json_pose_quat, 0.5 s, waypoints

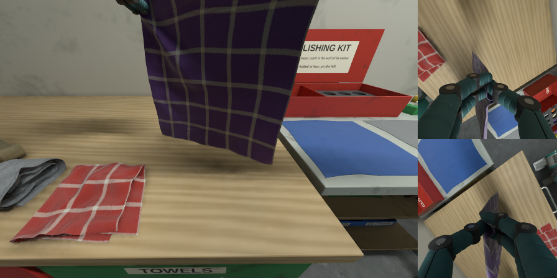R 403 -102 1112, 24 -13 -96, -84 47 -27, 0, tips 0 -6 142, 12 0 145, -12 2 145. L 529 118 1112, 25 -13 -96, 84 -47 28, 0, tips 0 4 145, 12 -1 147, -12 -2 147. Base. Head 0 33. Camera 197 0 1055, 84 0 -54, 0 -100 0
{"right": {"position": [0.403, -0.102, 1.112], "rotation": [0.068, -0.500, 0.855, -0.118], "gripper": 0.000, "thumb": [0.000, -0.006, 0.142], "index": [0.012, 0.000, 0.145], "middle": [-0.012, 0.002, 0.145]}, "left": {"position": [0.529, 0.118, 1.112], "rotation": [0.118, 0.854, 0.501, 0.074], "gripper": 0.000, "thumb": [0.000, 0.004, 0.145], "index": [0.012, -0.001, 0.147], "middle": [-0.012, -0.002, 0.147]}, "base": [0.000, 0.000, 0.000], "head": [0.000, 0.576]}

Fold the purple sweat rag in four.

{"right": {"position": [0.366, -0.073, 1.112], "rotation": [0.047, -0.388, 0.913, -0.117], "thumb": [0.000, 0.007, 0.135], "index": [0.012, -0.011, 0.139], "middle": [-0.012, -0.012, 0.138]}, "left": {"position": [0.544, 0.108, 1.112], "rotation": [0.120, 0.914, 0.384, 0.055], "thumb": [0.000, -0.017, 0.134], "index": [0.012, 0.016, 0.138], "middle": [-0.012, 0.016, 0.137]}}
